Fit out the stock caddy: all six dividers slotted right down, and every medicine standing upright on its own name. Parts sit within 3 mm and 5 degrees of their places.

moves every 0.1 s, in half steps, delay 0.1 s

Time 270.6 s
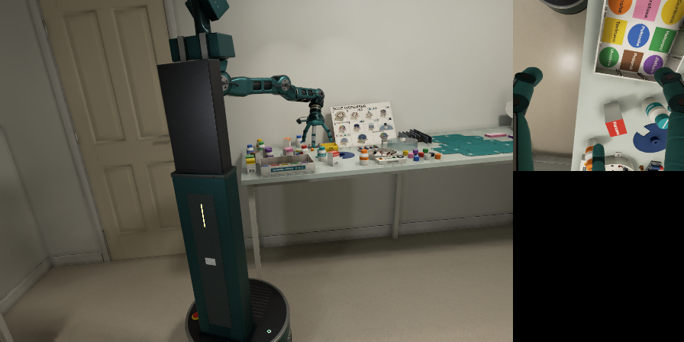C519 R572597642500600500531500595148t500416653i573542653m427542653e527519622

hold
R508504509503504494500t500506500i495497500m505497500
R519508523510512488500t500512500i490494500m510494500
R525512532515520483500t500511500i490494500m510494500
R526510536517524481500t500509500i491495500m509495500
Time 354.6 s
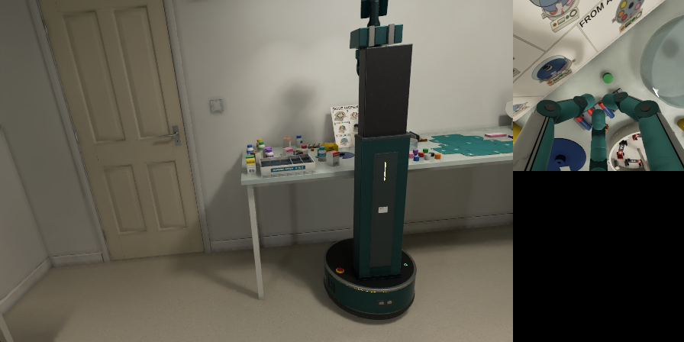C519 R683609739506600503539500408013t500485653i513507653m487507653e655591675

R603486527499538501500
R604490522500538500500
R604494520503538500500
R606498518503538500500
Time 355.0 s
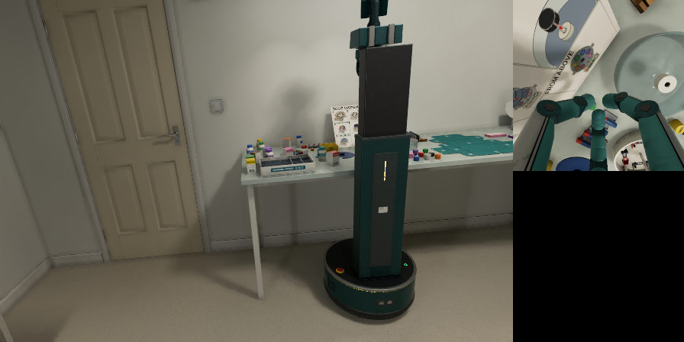C519 R706607745504600501511500401013t500485653i513507653m487507653e667587686

R604504520501538501500
R603508521501538501500
R600512527503538500500
R598516531503538500500
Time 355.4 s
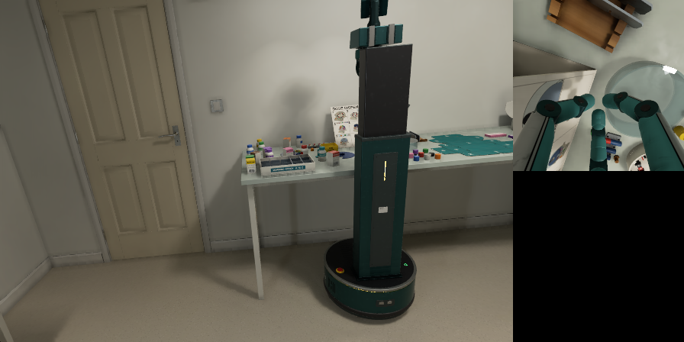C519 R728608750502600500482501402013t500485653i513507653m487507653e679580691

R595522536501538501500
R594526541500538500500
R584528542500534500500
R570530539500528500500
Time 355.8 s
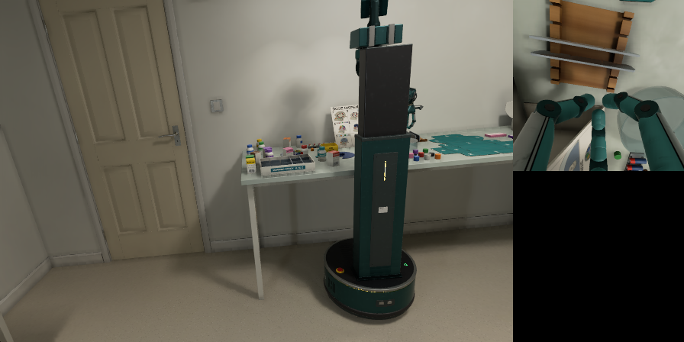C519 R749613758500600500455500411013t500485653i513507653m488507653e690570699

R549532528501520499500
R528528518501512499500
R508518509
R501506504500502497500
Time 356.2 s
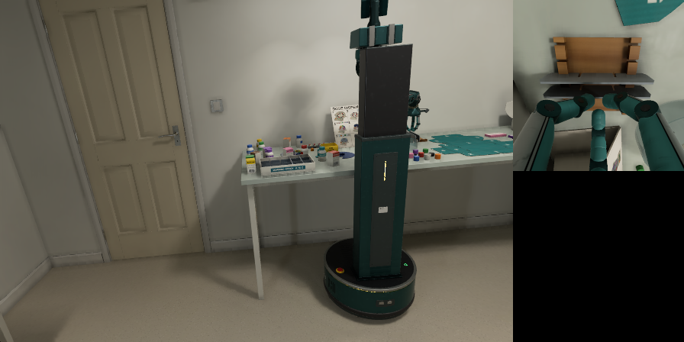C519 R758618763499600500444499417013t500485653i513507653m488507653e698559705

hold
hold
hold
hold
R500510500
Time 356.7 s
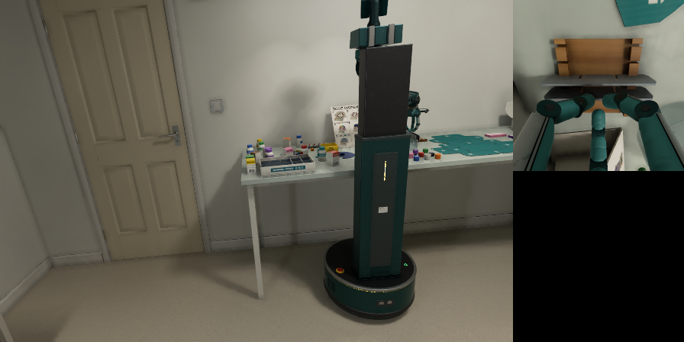C519 R758619763500600500443500418013t500485653i513507653m488507653e698559706

R500522500
R500532500
R500538500t500503500i497498500m503498500
R500528500t500505500i495497500m505497500
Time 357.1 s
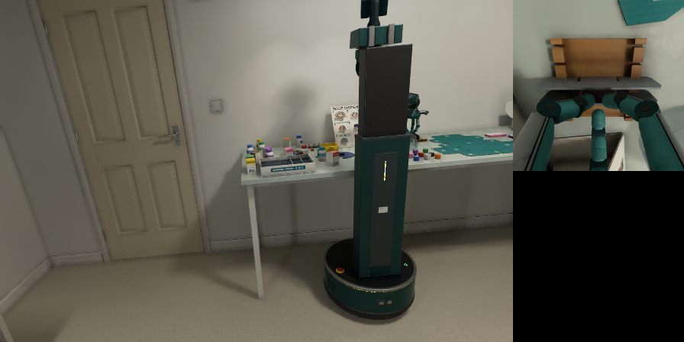C519 R758623763500600500443500418013t500485653i513507653m488507653e698558706

Rt500506500m505497500
R500502500t500506500i495497500m502499499
Rt500500499i494497499
Rt500506497i493496496m510494495
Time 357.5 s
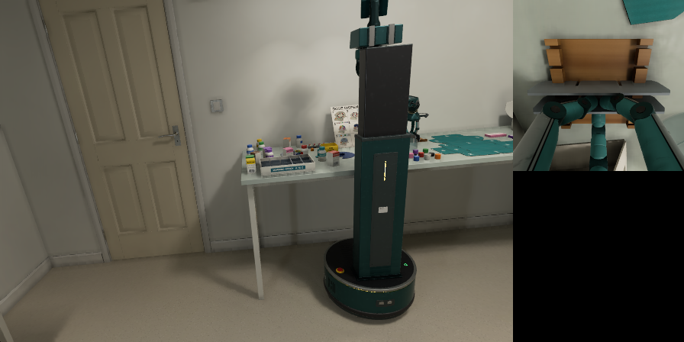C519 R758627763500600500443500418005t500490653i509505653m490506654e699557706

Rt500516490i481489486m524486484
Rt500525484i471484475m534481473
Rt500527481i468482470m536479468
Rt500525482i469482471
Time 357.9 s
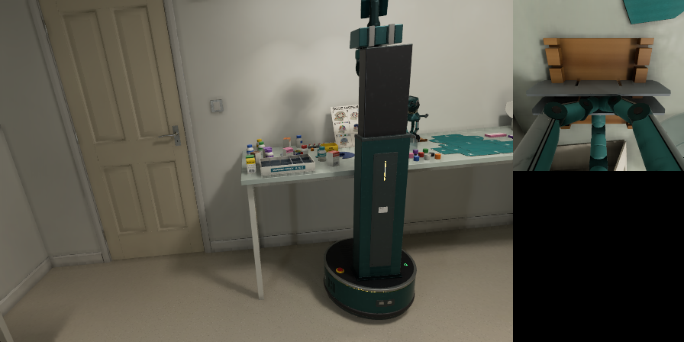C519 R758627763500600500443500418000t500493651i506503652m491505653e699557706

Rt500525482m535480469
R500484500
R499460499
R492440488504496502500
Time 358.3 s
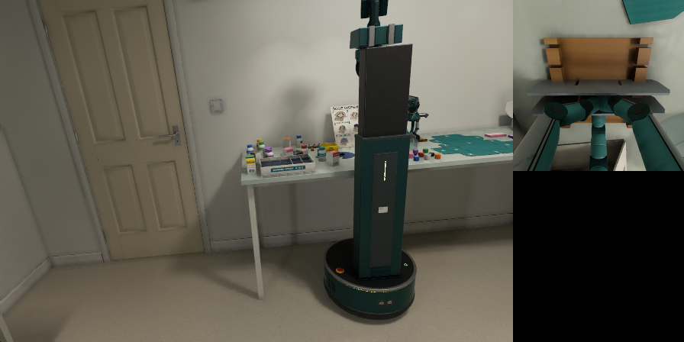C519 R758626763500600500443500418000t500494651i506503652m491505653e699557706

R480428470508490503500
R466428452510482504500
R451432439513476505500
R441438432515472505500
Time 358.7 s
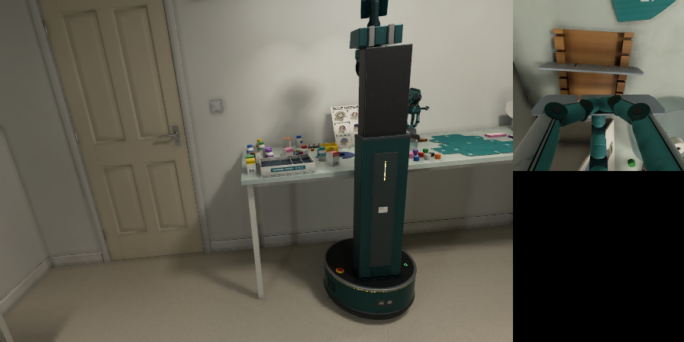C519 R754611758499600505449504414000t500494651i506503652m491505653e695566699

R432448429518470505500
R427456432518468505500
R418464434520468503500
R411474441520468501500
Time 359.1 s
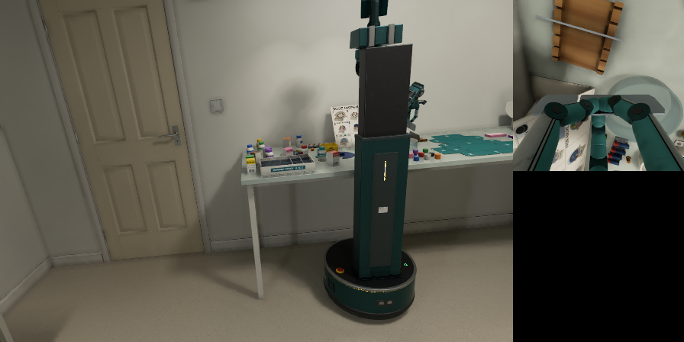C519 R740600743495598518469515406000t500494651i506503652m491505653e688577687

R404482448520468498500
R398490454520470498500
R396498461518470496500
R393504469517470495500
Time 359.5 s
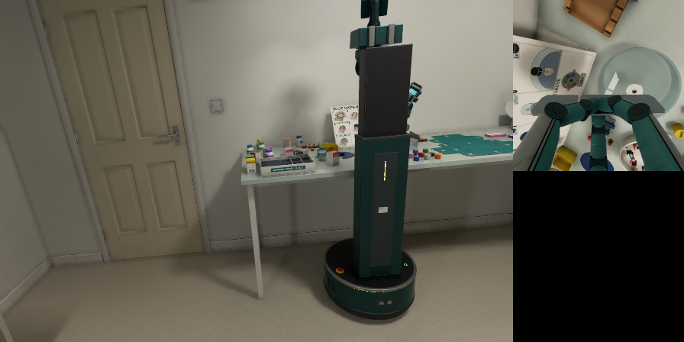C519 R720595731491595531491530405000t500494651i506503652m491505653e677586675

R392510479516470493500
R391514485516472493500
R390516492514472492500
R391518499513470490500
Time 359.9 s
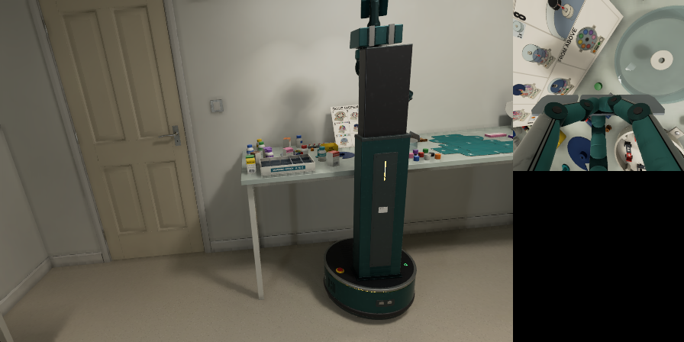C519 R697597726489591540513541410000t500494651i506503652m491505653e658592666

R394520507509468489500
R394520513506468489500
R395520520506468489500
R396520524506468489500
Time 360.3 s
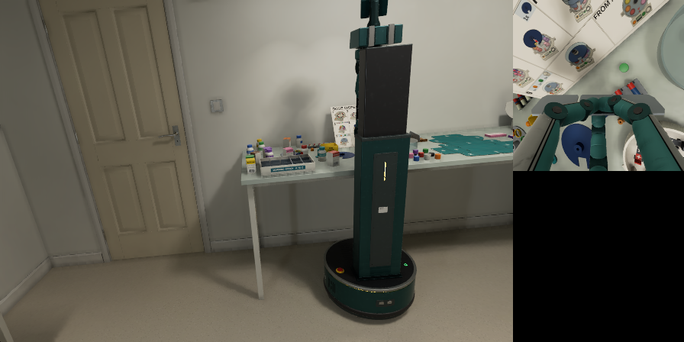C519 R674601727488589544536545419000t500494651i506503652m491505653e641593657

R396520527503466489500
R396520527502466490500
R396518527502464490500
R395516523503464492500
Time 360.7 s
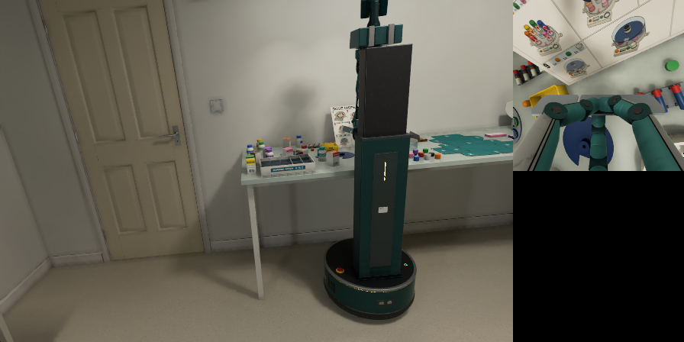C519 R651605732485589542559543432000t500494651i506503652m491505653e636592647

R394512516503464492500
R392508506504464493500
R393502494507464493500
R391498485507464493500
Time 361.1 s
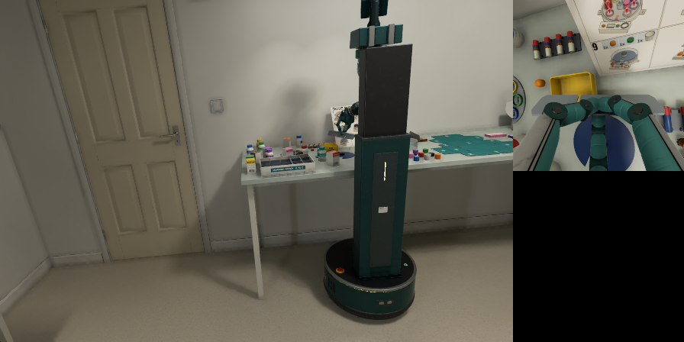C519 R628608734481590540578539451000t500494651i506503652m491505653e643591644

R392494476506464494500
R395490470504466493500
R398486465504466490500
R401482462504464490500
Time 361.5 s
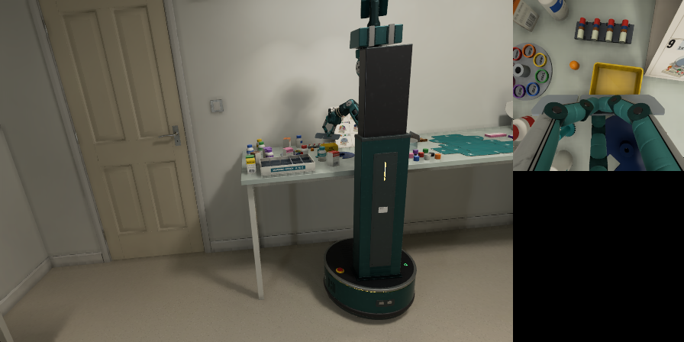C519 R605607729476589538590535475000t500494651i506503652m491505653e650592646

R401478459503464489500
R403476457500466486500
R409478454499466484500
R413480453496466484500
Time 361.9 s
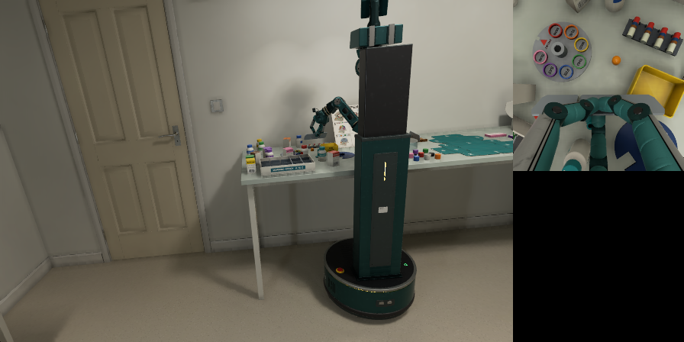C519 R584602719476591534597526501000t500494651i506503652m491505653e648593658

R416482450496466484500
R421484446496466484500
R425488442496466484500
R427492440495466486500
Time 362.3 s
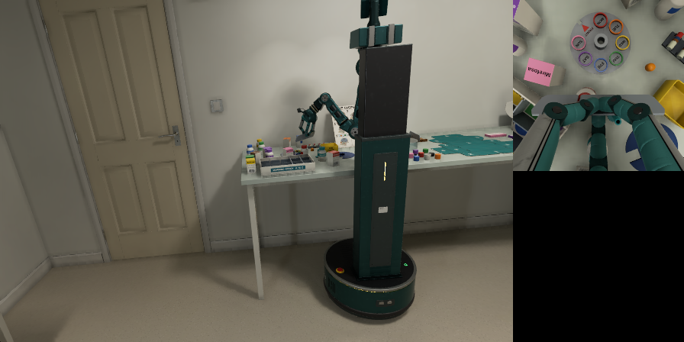C519 R566599708480594527596514525000t500494651i506503652m491505653e634592669

R429498437493466484500
R432504432493466484500
R435510432492466486500
R438514432492466486500
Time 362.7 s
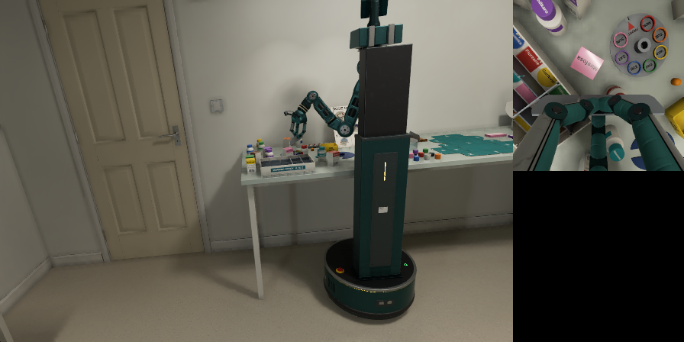C519 R551598693486597520588503548000t500494651i506503652m491505653e619588672

R440516431492466488500
R441518432492466488500
R442520433490466490500
R442524433489466488500
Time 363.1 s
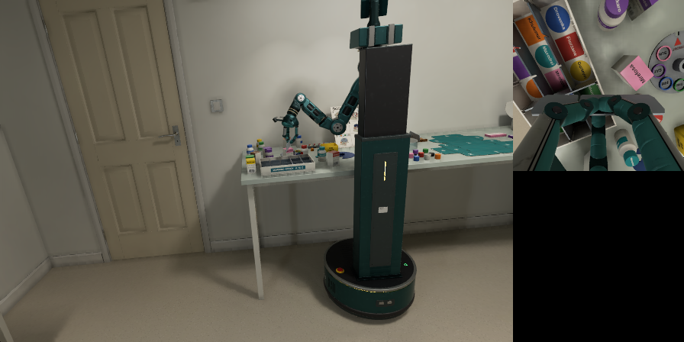C519 R538602678492599512573498569000t500494651i506503652m491505653e607583670

R445530436489466491500
R451534442490468493500
R463536455492474494500
R475532471494484497500
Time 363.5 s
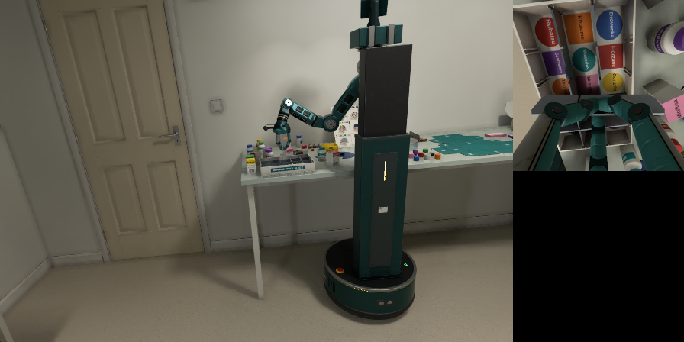C519 R527609664499600503553498585000t500494651i506503652m491505653e596577668

R490518487496492501500
R499504499499498501500
hold
hold
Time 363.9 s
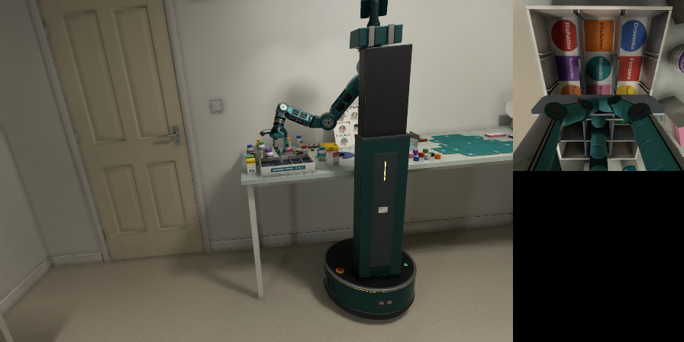C519 R523613659500600500546500589000t500494651i506503652m491505653e594575667

R500508500
R499516501
R499520501
R500522500
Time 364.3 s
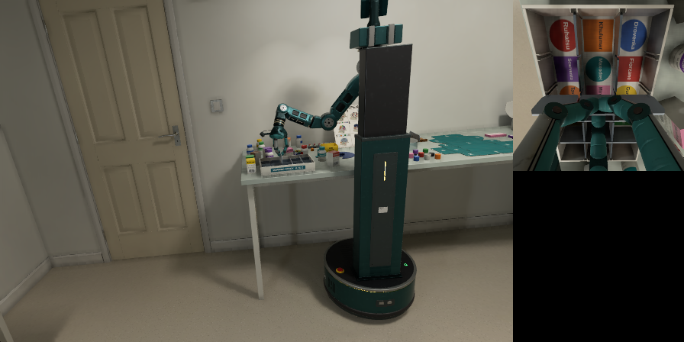C519 R523615660500600500546500589000t500494651i506503652m491505653e594576667

R501528501
R501534501
R500538500
R500540500
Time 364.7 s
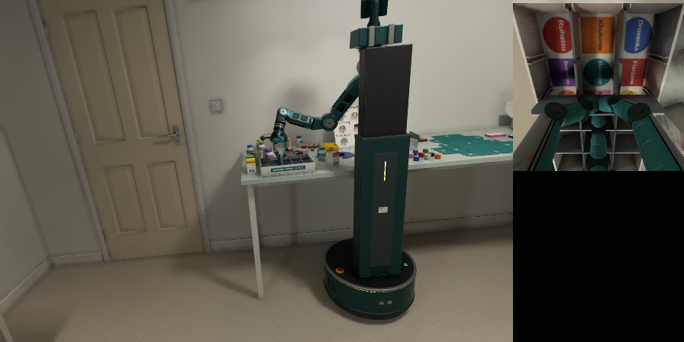C519 R523620660500600500546500589000t500494651i506503651m491505653e595576667

R500532500
R501520501
R501510501
hold
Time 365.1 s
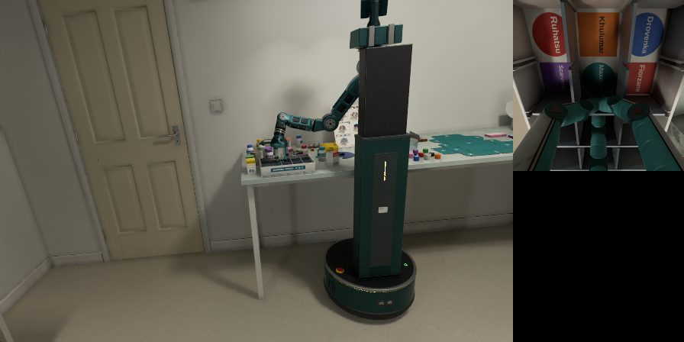C519 R523627660500600501546500589000t500494651i505503651m491505653e596577667

hold
R501506501499502499500t500522485i472484475m532481473
R501504501t500511493i485491488m519489486
Rt500497500i501500499m503498497
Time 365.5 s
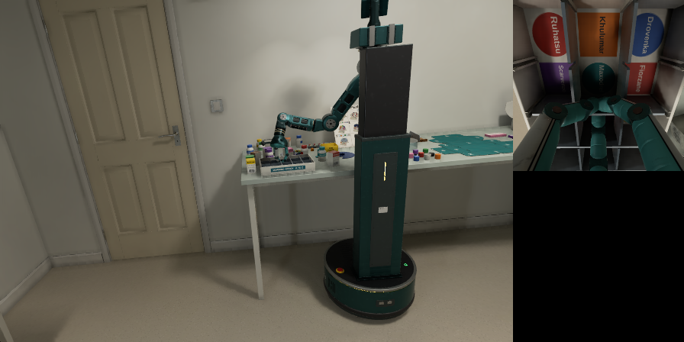C519 R523627659500600501546500589000t500494651i505503651m491505653e596577667

Rt500492501i507504501m497502499
Rt500492502i508504502m497502500
Rt500493502i508505502m497502500
R501500504t500497501i509505502
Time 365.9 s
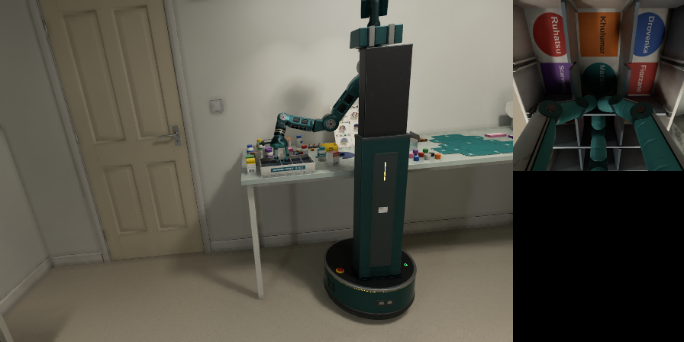C519 R523627659500600501547500589007t500487652i507504651m488507652e597577667

R501480504i510506503m499500500
R503460506m501500500
R504452507500502500500t500499500
R510458507500504500500i499500500m500500501
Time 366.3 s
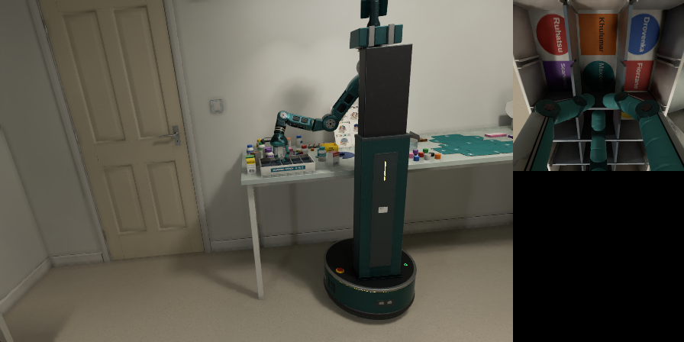C519 R523623660500600501547500588016t500485653i515509653m487508652e596577667

R524468516501512499500i497498499m499500500
R540474528503520497500
R557478542506528497500
R569478553506534497500
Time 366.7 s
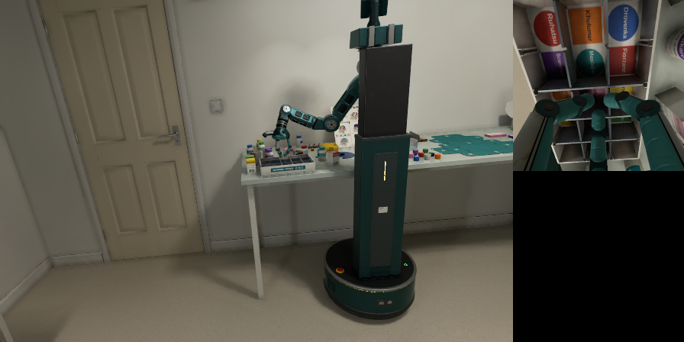C519 R528615664500600502554498584015t500484653i514508653m487508652e599579668

R578480556507536499500
R578480556509536497500
R579480554509536497500
R581480556509538497500
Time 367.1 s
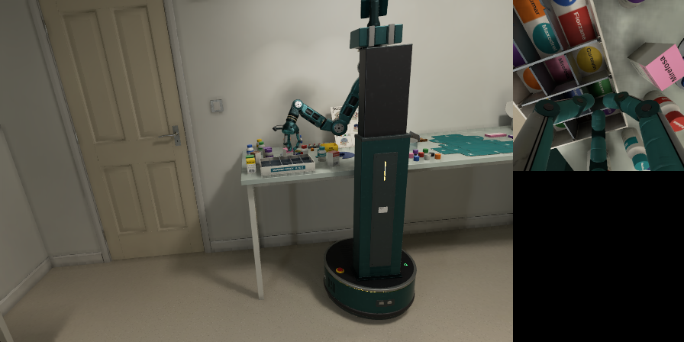C519 R544611676502600506574494567015t500484653i514508653m487508652e611585670

R581484556509538497500
R581486556509536497500
R582492554509536497500
R585498554510538499500
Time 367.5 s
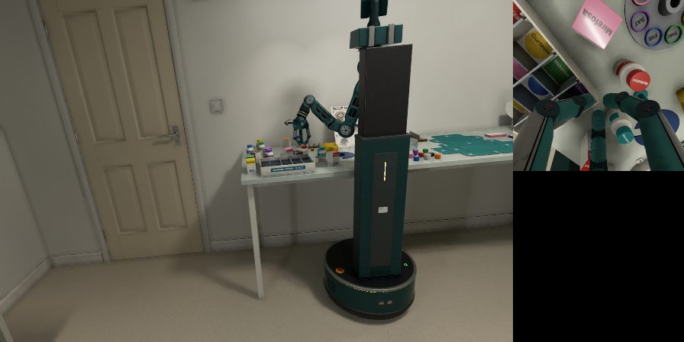C519 R561607688505599511589491544015t500484653i514508653m487508652e622589670

R585506552511536500500
R585512552510536502500
R585518552510536504500
R586524550510536504500
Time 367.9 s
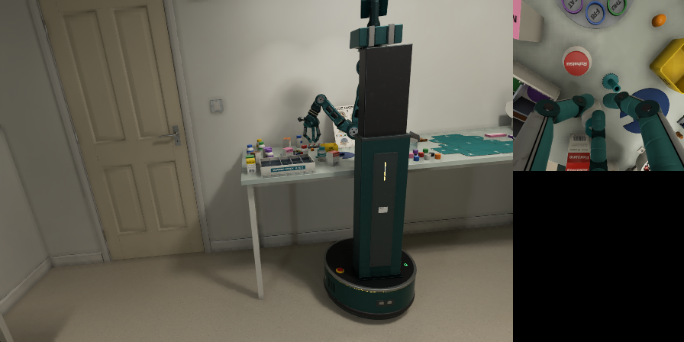C519 R580608700508598515598490517015t500484653i514508653m487508652e635592668

R588526549511536503500
R588526546511536503500
R589524545510536504500
R591520543510536504500
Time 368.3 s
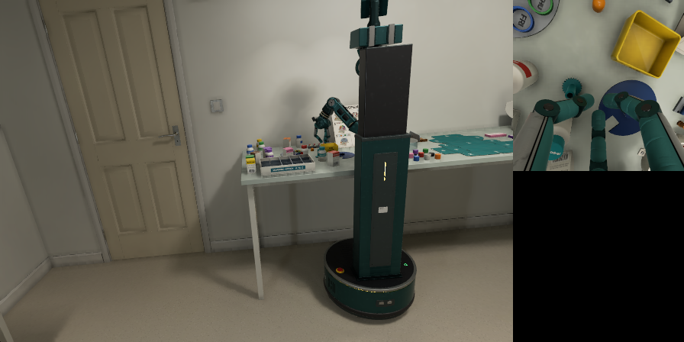C519 R599613711509598520599493489015t500484653i514508653m487508652e648593658

R591516540510536504500
R594512538508536506500
R597506538508536506500
R597500538507536504500
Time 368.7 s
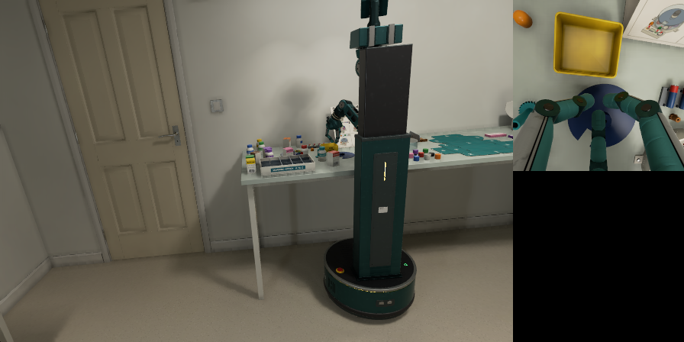C519 R619617720510597523592500462015t500484653i514508653m487508652e652592647

R599494538504536504500
R602490538504538504500
R602486538501538504500
R601484537498536504500
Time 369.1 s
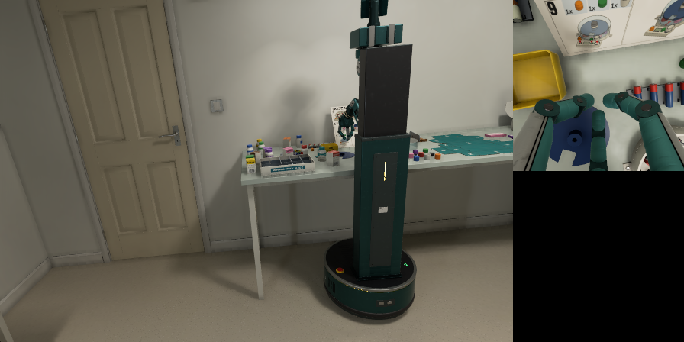C519 R640615728512597523578505438015t500484653i514508653m487508652e645592646

R602480538497536506500
R604478537497536506500
R604478537498534504500
R602478535497534503500
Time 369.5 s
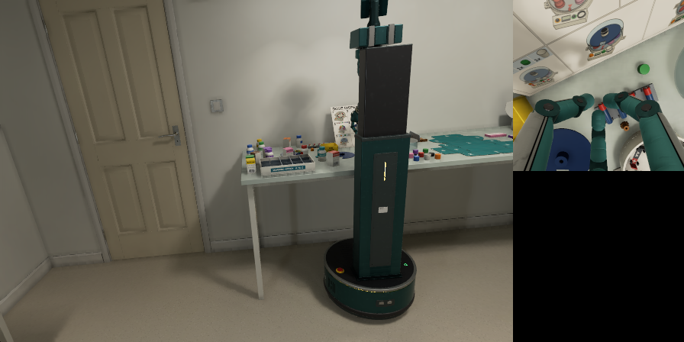C519 R662611737513598518559507419015t500484653i514508653m487508652e646593661

R603480529496536504500
R604480528497536506500
R605482524498536504500
R607484523499536501500
